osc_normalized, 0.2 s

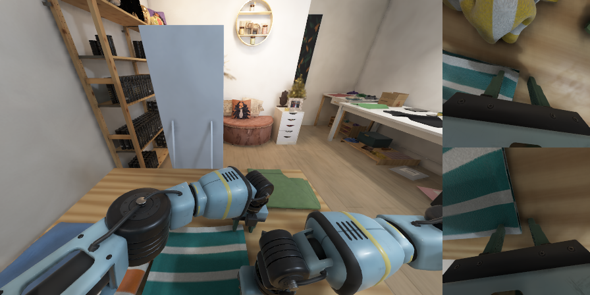R 356 -83 297, 0 14 -99, 5 -99 -14, 49. L 546 -79 297, 0 14 -99, 3 -99 -14, 50. Base. Head 0 29. Camera 213 0 815, 88 0 -48, 0 -100 0

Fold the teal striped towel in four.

[0.001, 0.034, -0.001, 0.067, 0.012, 0.000, 0.32, 0.000, 0.034, 0.004, 0.065, 0.000, 0.000, 0.33, 0.000, 0.000, 0.000, 0.000, 0.000]
